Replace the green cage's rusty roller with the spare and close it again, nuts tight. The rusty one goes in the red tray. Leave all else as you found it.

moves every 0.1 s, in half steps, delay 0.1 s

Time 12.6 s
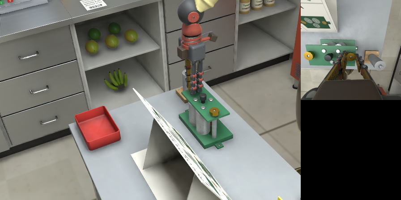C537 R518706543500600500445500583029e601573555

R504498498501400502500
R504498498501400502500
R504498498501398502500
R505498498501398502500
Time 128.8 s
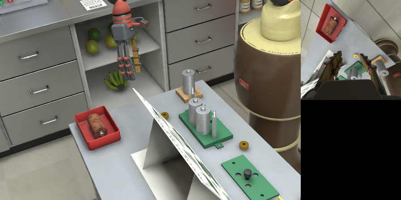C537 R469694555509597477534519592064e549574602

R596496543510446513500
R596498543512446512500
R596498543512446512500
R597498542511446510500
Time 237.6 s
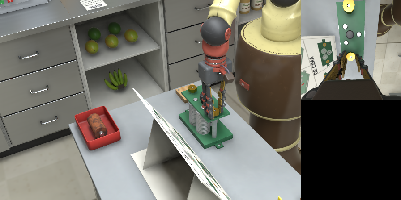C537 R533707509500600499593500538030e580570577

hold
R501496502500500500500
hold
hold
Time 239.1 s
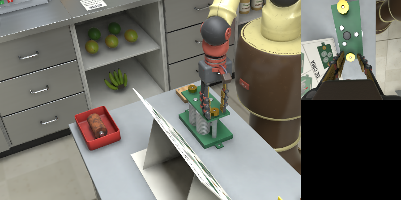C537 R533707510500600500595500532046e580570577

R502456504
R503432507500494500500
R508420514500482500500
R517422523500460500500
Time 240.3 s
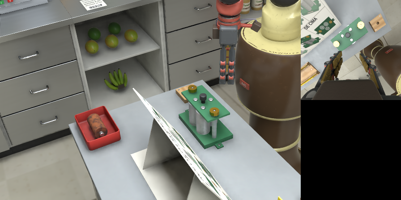C537 R545684527500600499509501600067e596556600

R517498523503458501500
R507498512502478499500
R502496505
hold
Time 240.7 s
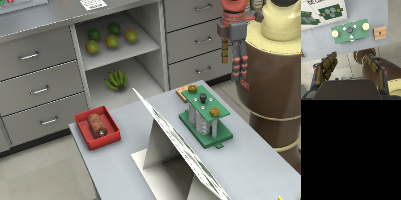C537 R549683532500600500475500597100e599555604

hold
hold
hold
hold
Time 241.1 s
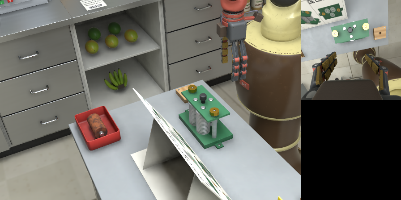C537 R549683532501600500475500597100e599555604

hold
hold
hold
hold
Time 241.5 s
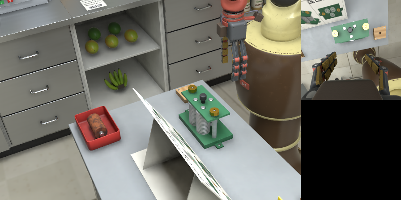C537 R549683532501600500475500597100e599555604

hold
hold
hold
hold
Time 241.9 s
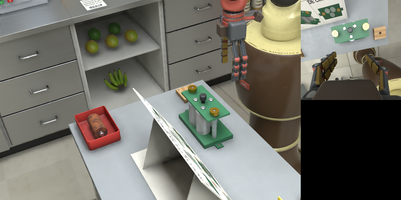C537 R549683532501600500475500597100e599555604

done
